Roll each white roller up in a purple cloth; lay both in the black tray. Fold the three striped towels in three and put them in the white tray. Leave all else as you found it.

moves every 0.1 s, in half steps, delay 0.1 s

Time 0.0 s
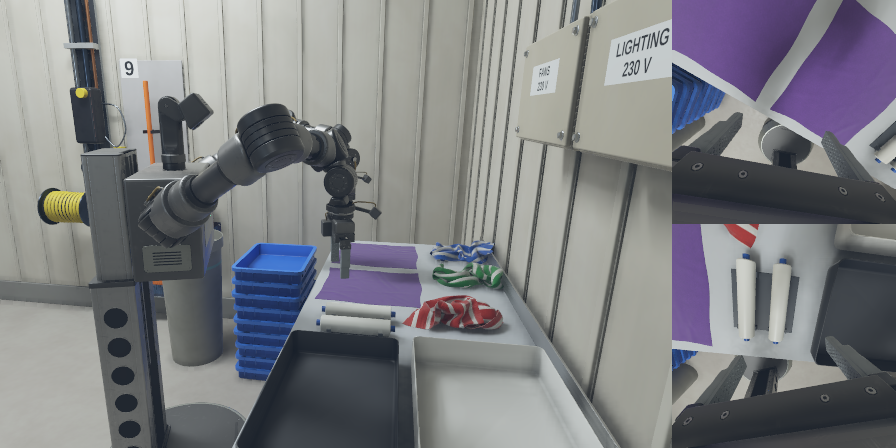C515 R503593499500600500519500402110e470512448 L509592620500600500519500402110e454514649

hold
B505500500
B518500500
B533500500
B546500500
B552500500
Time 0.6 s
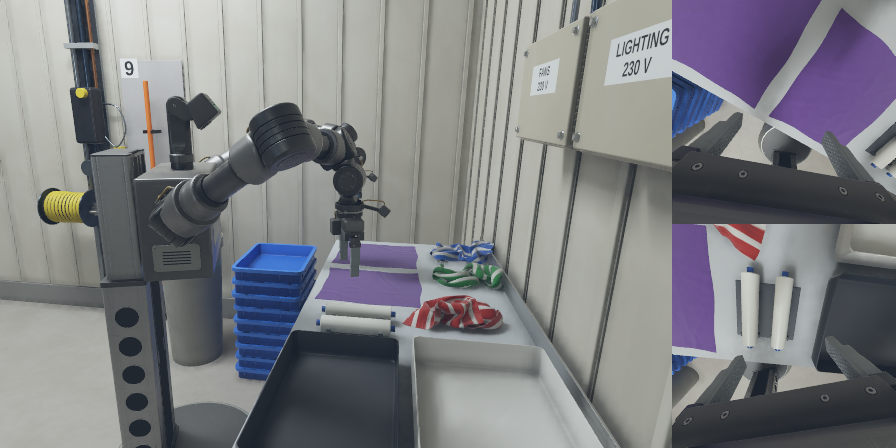C515 R515593501500600500519500402110e482512451 L521592622500600500519500402110e466514651

B551500501
B543500501
B530500500
hold
hold
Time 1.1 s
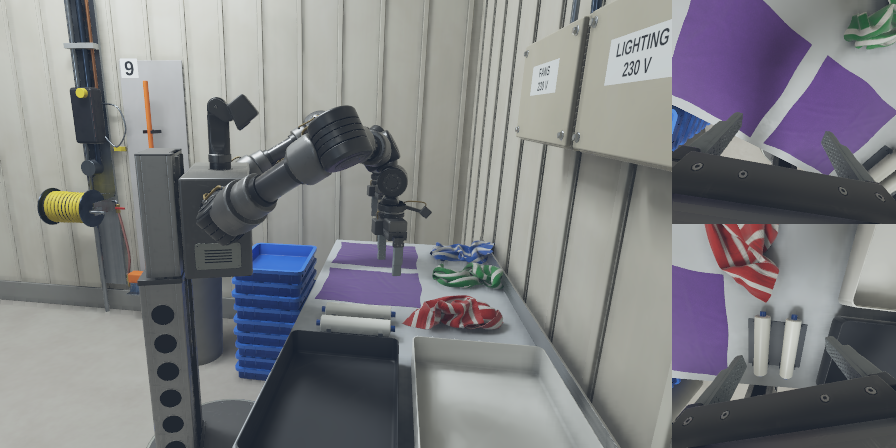C515 R535594506499600500519500402110e501512455 L541593626499600500519500402110e485514655

hold
hold
hold
hold
hold
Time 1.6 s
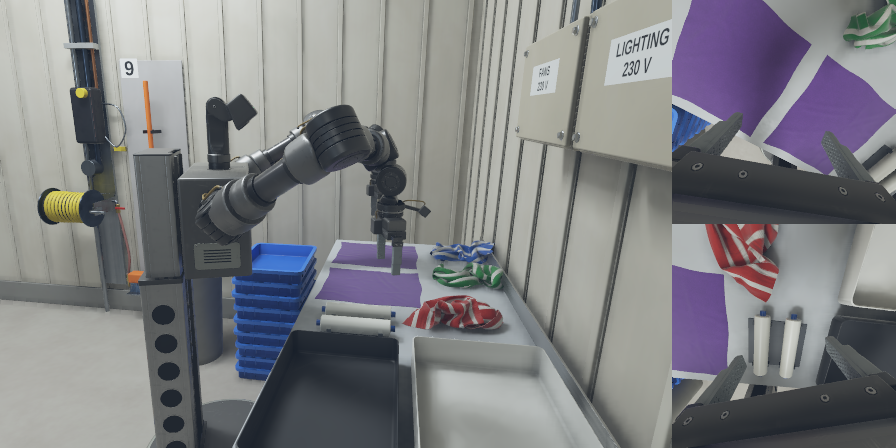C515 R534594505500600500519500402110e501512454 L540593626500600500519500402110e485514655

hold
R496500502500492500460
R498504504500486500460
R498508504500480500461
R496508504500478500500
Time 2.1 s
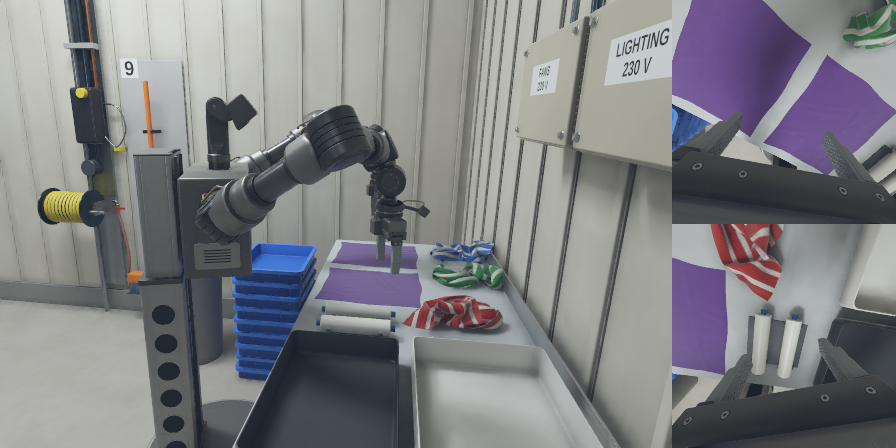C515 R533594506500600500527500404077e501512455 L540593626500600500519500402110e485514655

R494508504500476500500
R494508506500476500500
R494508508500474500500
R494508508500472500500
R494508506500470500500
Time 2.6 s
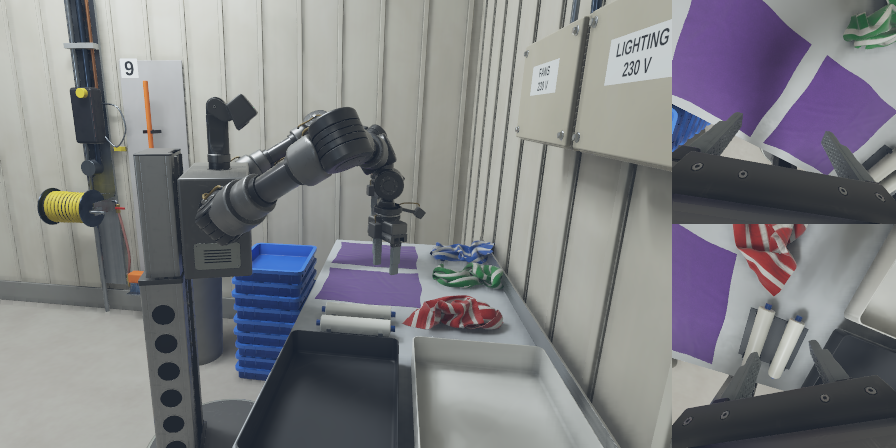C515 R532596507500600500548500413067e502513455 L540593626500600500519500402110e485514655

R494508506500470500500
R492510506500468500500e500498504
R492510508500468500500e500496504
R494510508500466500500
R494510508500464500500
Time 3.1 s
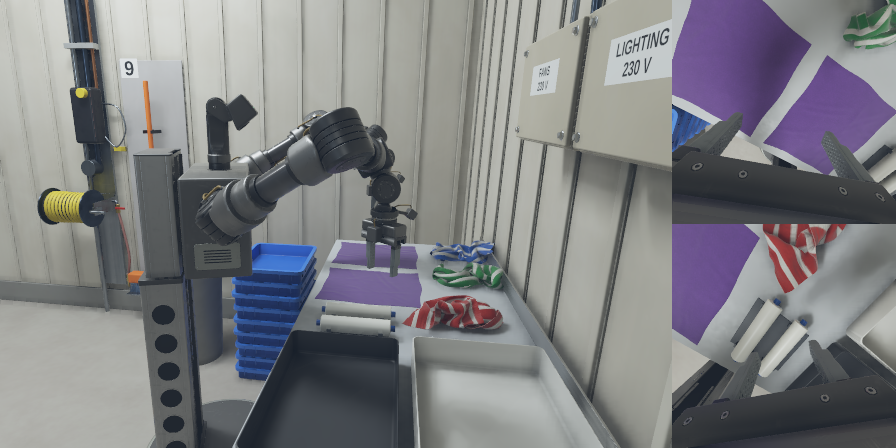C515 R530599509500600500571500430067e503513456 L539592626500600500519500402110e485514655

R492512508500464500500
R492512508500464500500
R492512508500462500500
R492512508502462500500
R492512508502462500500
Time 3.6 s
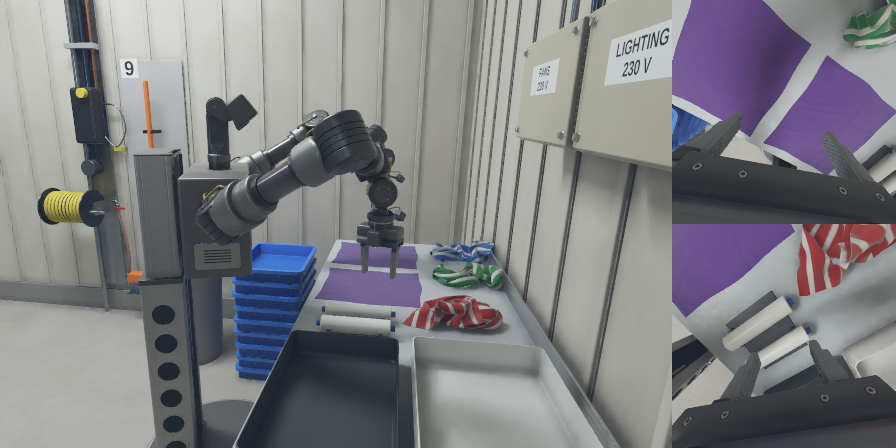C515 R528602511500600500590500457067e504514457 L539593626500600500519500402110e485514655

R492512508500462500500e504498508
R492512510500460500500e504496510
R492512510500460500500
R490512510500460500500
R492512508500460500500
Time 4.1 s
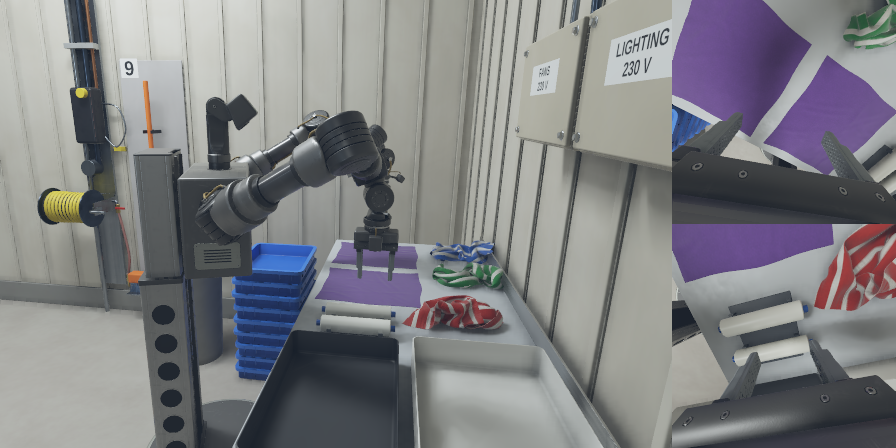C515 R526605513500600500600500491067e505514459 L539593626500600500519500402110e485514655

R492512508500460500500
R492512508500460500500
R490512510500460500500
R492514510500460500500e506500510
R492514508500460500500e504498508
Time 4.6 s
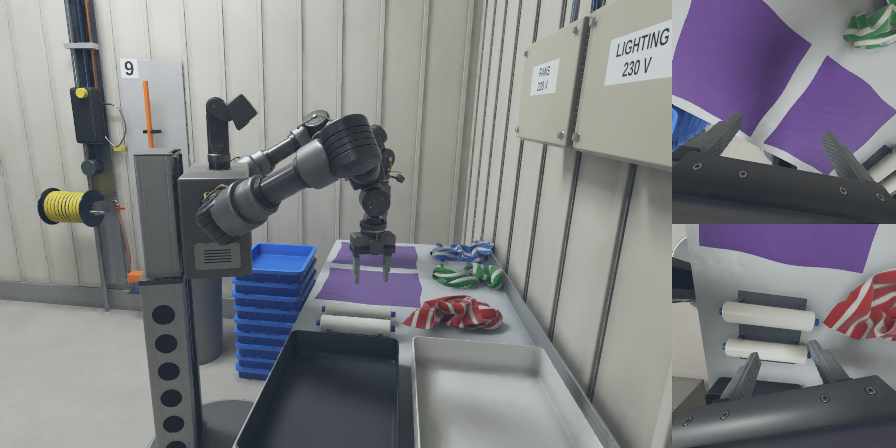C515 R524609515500600500596500527067e507516461 L539593626500600500519500402110e485514655

R492512508500460500500
R492510510500460500500
R492512510500462500500
R492512508500462500500
R492512508502464500500
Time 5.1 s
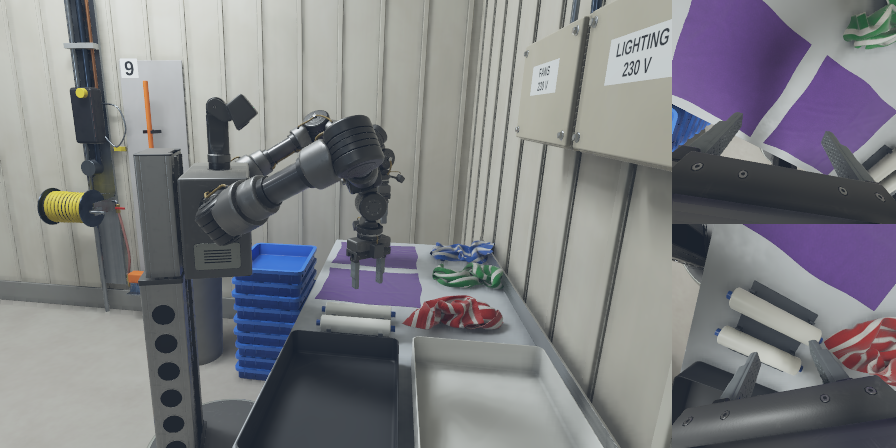C515 R522612517499600500581501558067e509517463 L540593626500600500519500402110e485514655

R492510508502464500500
R492512506500464500500
R492512506500464500500
R492512508500466500500e504498510
R494510508500468500500
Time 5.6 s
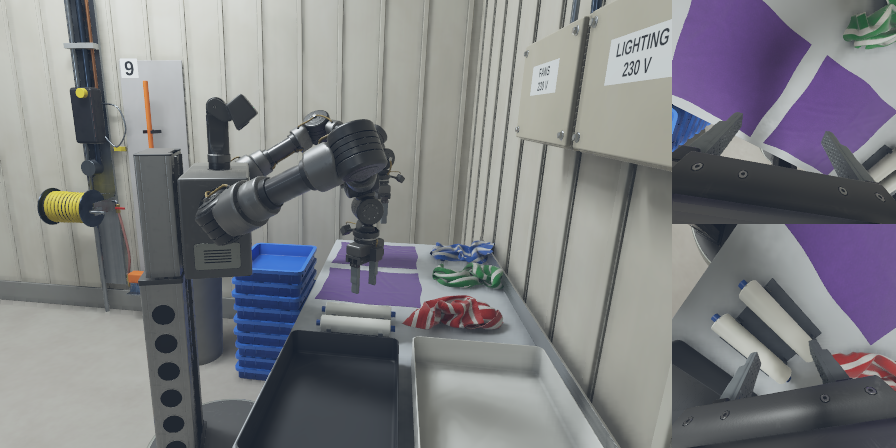C515 R520615519499600500559500581067e510518464 L540593626500600500519500402110e485514655

R494508508500470500500
R494508506500470500500
R494508506500470498500
R494508506500472498500
R494508506500474500500
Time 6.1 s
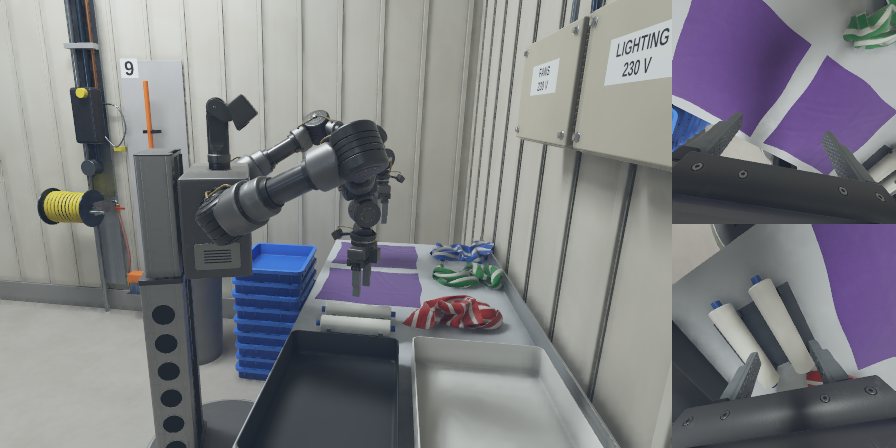C515 R518617521500600500535500594067e511518467 L540593626500600500519500402110e485514655

R494508506500478500500
R496508504500478500500
R496506504500480500500
R496504504500482500500
hold
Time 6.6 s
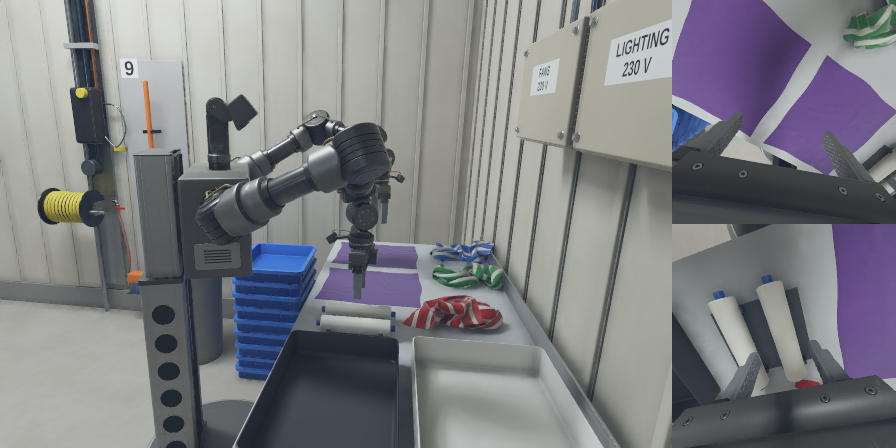C515 R517619522500600500517500599067e513520468 L540593626500600500519500402110e485514655

R500502502500496500500
R500500500
hold
hold
R500508500
R500516500
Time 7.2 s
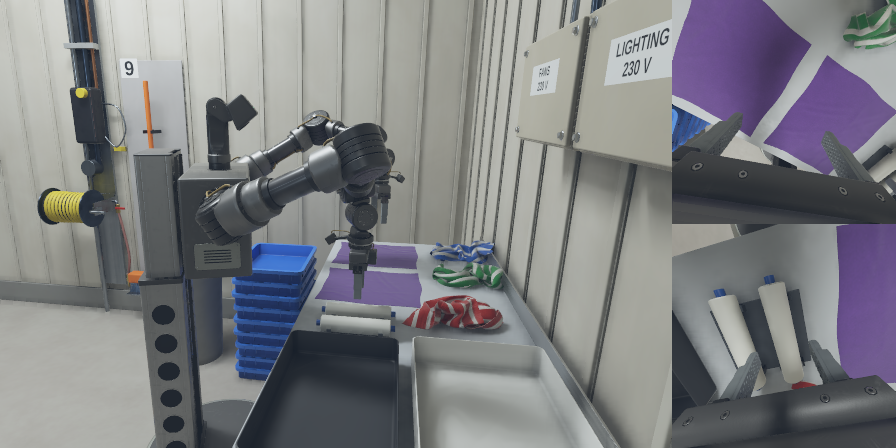C515 R517619522500600500515500599067e513520468 L539593626500600500519500402110e485514655

R500524500
R500528500e510514506
R500530500e512516508
R500532502e514520506
R500534500e514526504
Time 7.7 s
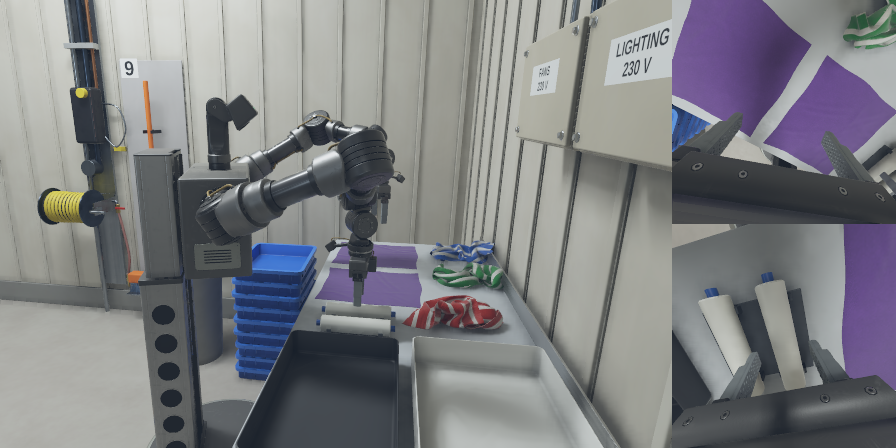C515 R517626522500600500515500599067e516525470 L540592626500600500519500402110e485513655

R500534500e512524504
R500532500
R500528502
R500524500
R500520500
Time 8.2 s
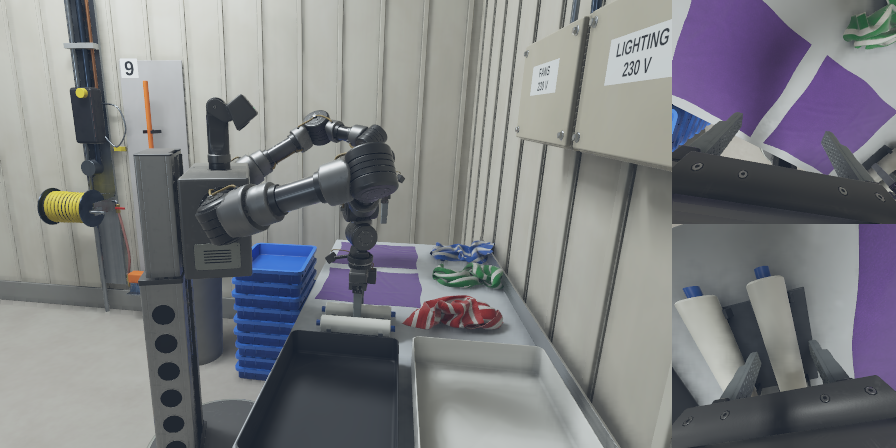C515 R517634522500600500515500599067e519531472 L540593626500600500519500402110e485514655

R500512500
hold
R500500500
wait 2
R500500500500500500495
hold
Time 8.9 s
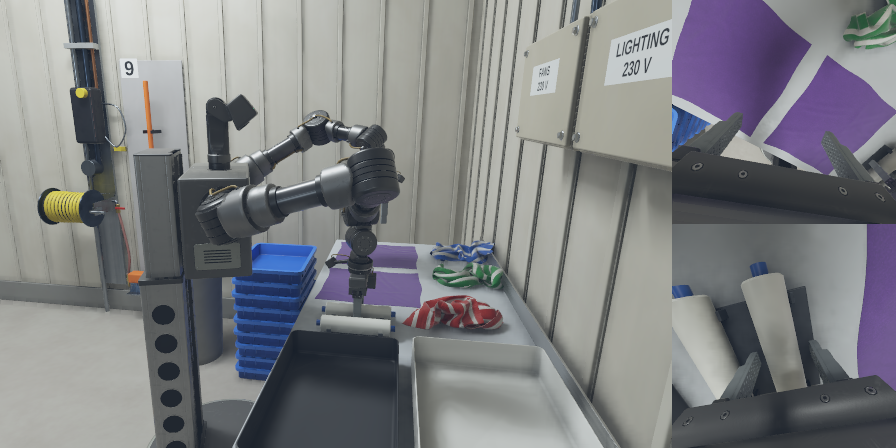C515 R517636522500600500515500599067e519532472 L540593626500600500519500402110e485514655

hold
R500500500500500500495
hold
R500500500500500500495
hold
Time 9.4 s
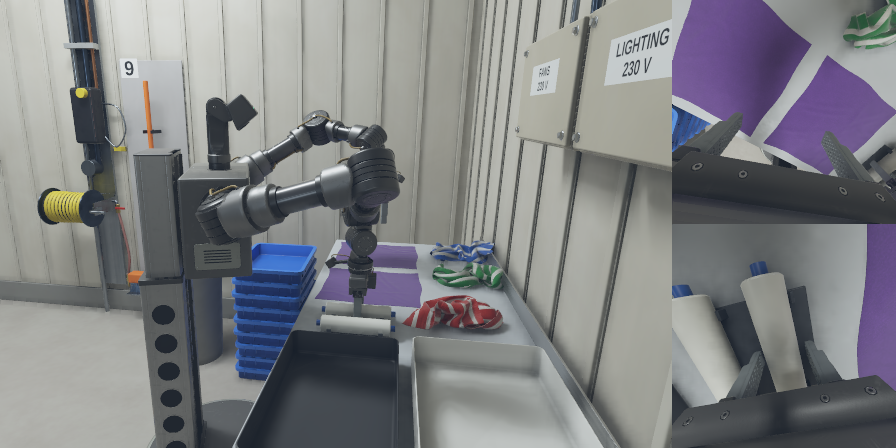C515 R517636522500600500515500599053e519532472 L540593626500600500519500402110e485514655

R498500500500500500495
hold
R500498500500500500495
hold
R500500500500500500495
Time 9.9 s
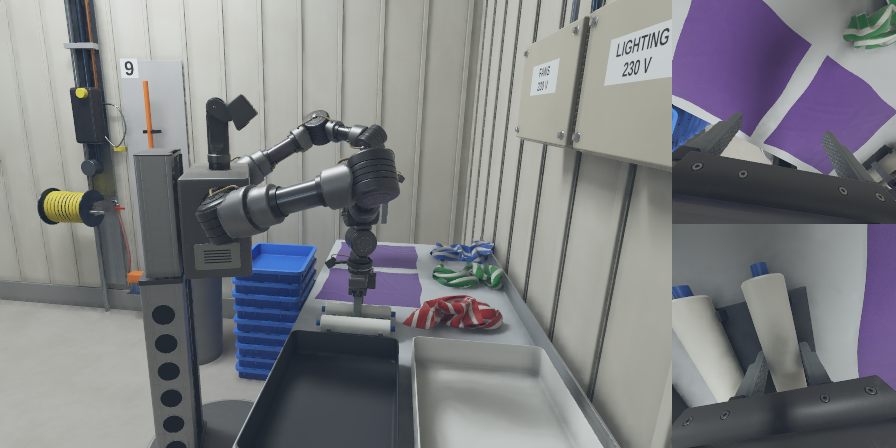C515 R517636522500600500515500599042e519532472 L540593626500600500519500402110e485514655

hold
R500500500500500500495
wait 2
R500492500 L496502500500504500460
R500484502 L494504502500510500460
R500470502 L492506504500514500460
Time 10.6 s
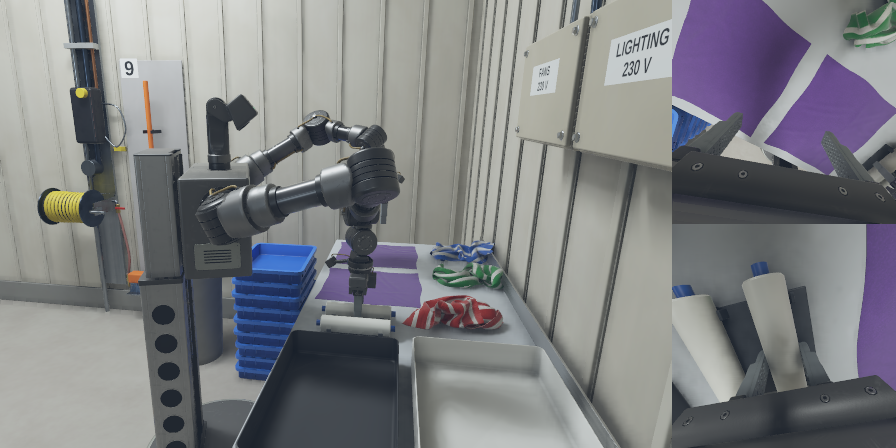C515 R517635522500600500515500599041e519531472 L539593626500600500516500401108e484514655

R500460502500502500500 L490506504500514500460
R498454502 L490508502500514500460
R500454502500504500500 L490508502500516500461
R500462502500504500500 L488510502500518500500
R500472504500504500500e490476500 L488508504500518500500
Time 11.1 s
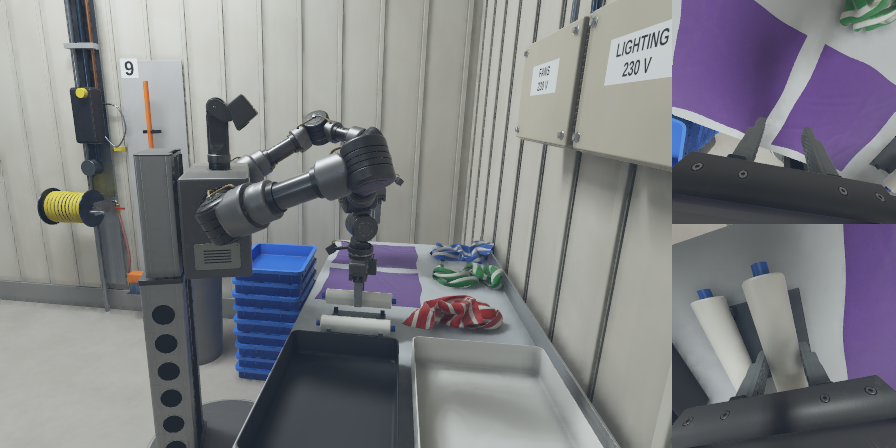C515 R517625523500600500517500598041e515524470 L537595627500600500502500400040e484514658

R500482508500506500500e494482508 L488510504500520500500
R502488514500508500500e500488512 L488510504500520500500
R501494522500512500500e503494520 L488512504500520500500
R503494528500516500500e507494528 L488510504500520500500
R503494536500522500500e509496534 L486512506500522500500
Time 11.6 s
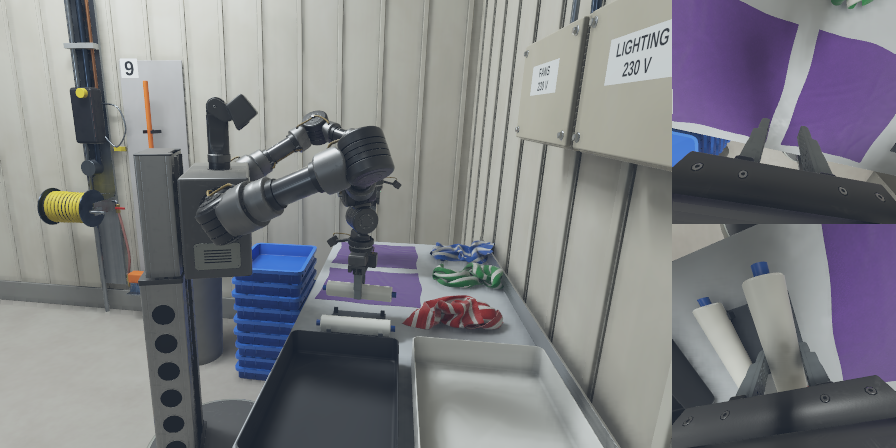C515 R518622527500600500526500596041e515521474 L534598627500600500485500401040e482514661

R504494544500524500500e511498540 L486510504500524500500
R502496550500528500500e510498546 L486512504500524500500
R504494554500530500500e508496550 L486512504500524500500
R504494556500532500500e508498552 L484512505500524500500
R506496560502534500500e508500554 L484512505500524500500
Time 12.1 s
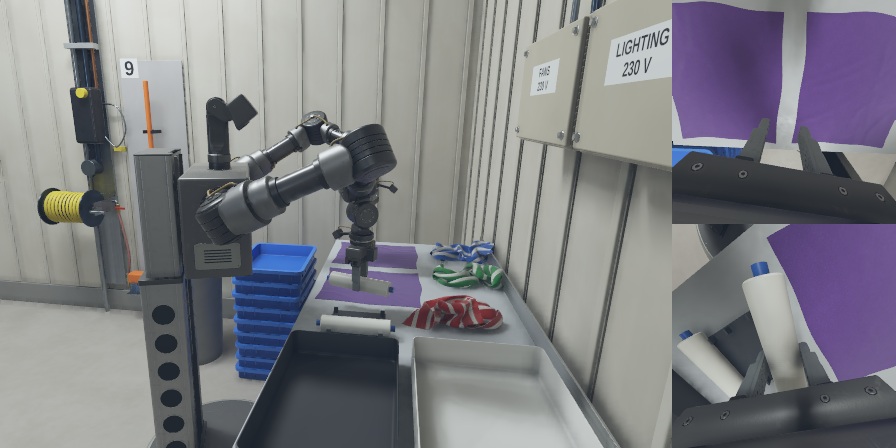C515 R519621540500600500550500587041e518521486 L530601628500600500464500407040e481514664

R506496560502534498500 L484512503498524500500
R506496560500534500500 L484514503500526500500
R504496560500536500500 L484514503500526500500
R506496560500536500500 L484512503500526500500
R506498556500534500500 L484514503500526500500
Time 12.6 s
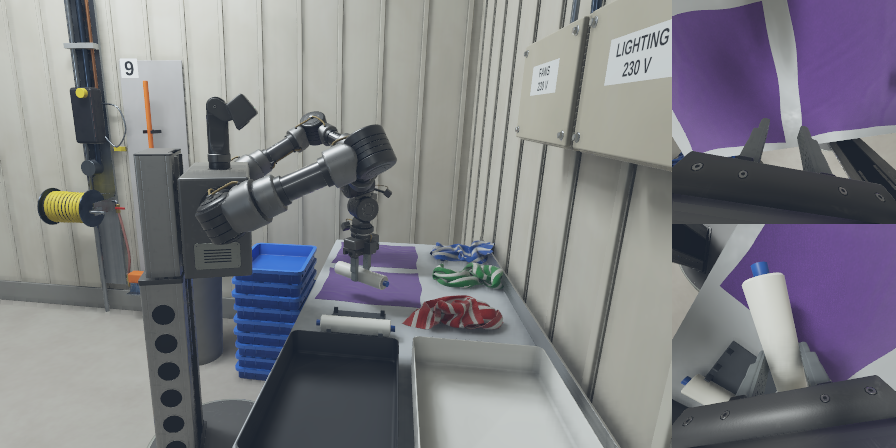C515 R520620555500600500574500567041e519522500 L526605629500600500444500417040e480515667

R504498552500532500500 L484514503500526500500
R502498546500532498500 L482514503500526500500e494498508
R505498542500530498500 L482512505500526500500e492496508
R503498536502528500500 L484512505500526500500
R503500534502530500500 L484512503500528500500
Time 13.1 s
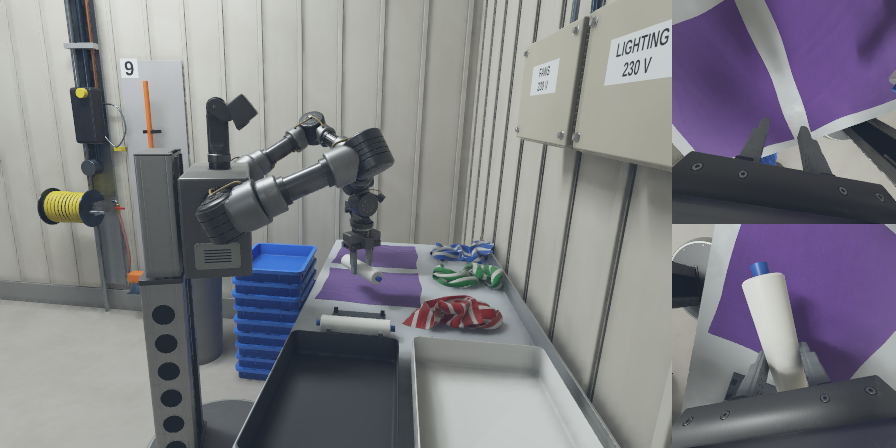C515 R521620567500600500590500544041e519524511 L522608630500600500426500433040e478515669

R503506534500530500500 L484514501500528500500
R503508534500532500500e499512536 L484514503500526500500
R503510534500532500500e499512534 L484514505500524500500
R503512532500532500500e499514532 L484514505500526502500
R503514530500532500500 L484512503500526500500
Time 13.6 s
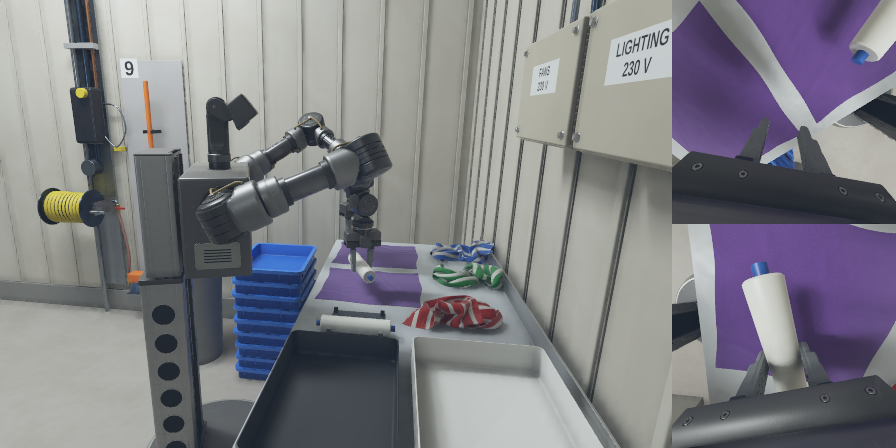C515 R522623576500600500599500517041e519528519 L518612631500600500412500452040e478516671

R503516530500532500500 L484512503500526500500
R503516528500528498500 L484512503500524500500
R501516524500524498500 L486512504500524500500
R501514520502522500500 L486512504500524500500
R501516516502520500500 L486512504500522500500
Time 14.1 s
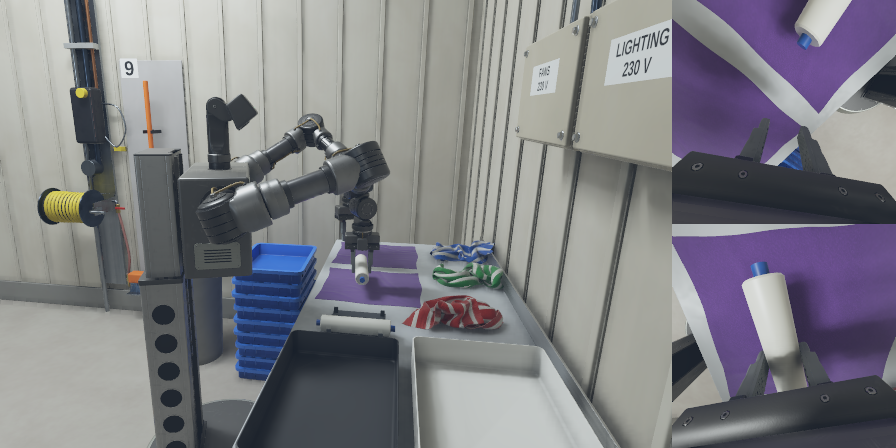C515 R523627582500600500600500492041e520533526 L514615632500600500404500473040e477517674

R500516512500514500500 L486512502500522500500
R500514508500508500500 L486512502500522500500
R500512504 L486510504500520500500
R500512500 L486510504500520500500e500516514
R500514500 L488510504500520500500e499518516
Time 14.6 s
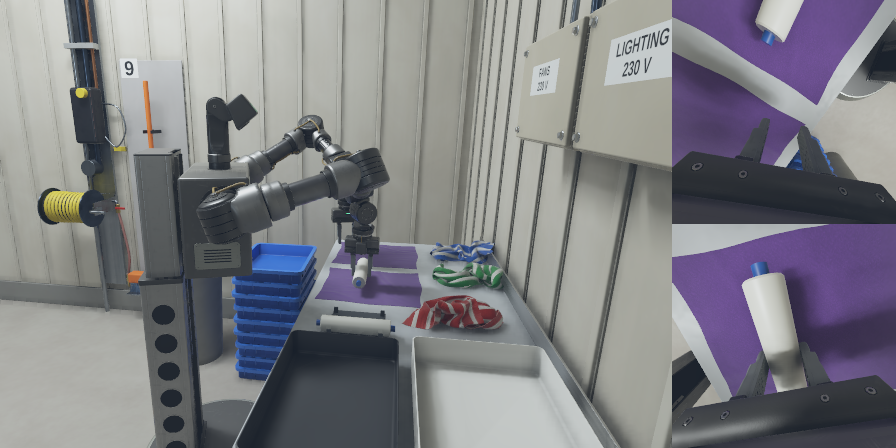C515 R523632584500600500599500485041e520537528 L510618633500600500400500491040e476519676

R500514500 L490510504500518500500
R500514500 L490508504500518500500
R500512500 L488508502500516500500
R500512500 L490508502500516500500
R500510500 L490508502500514500500
